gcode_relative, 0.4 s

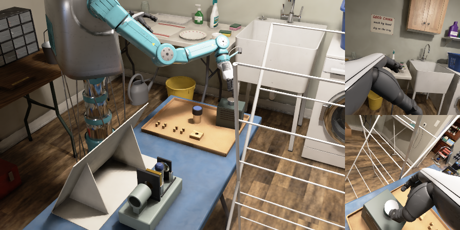R 524 -468 182, 20 -12 -97, -46 -89 1, 35, tips 15 12 124, 15 81 125, 6 43 74. L 410 167 331, 77 -34 -54, -55 -78 -30, 96, tips 15 12 123, 21 -106 124, 4 -106 125. Base. Camera -326 -1602 909, 37 77 -52, 90 -44 0

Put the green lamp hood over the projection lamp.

T1 G91 G1 X-0.2 Y7.2 Z-23.3 A-0.1 B-1.1 C-2.2 S35.2
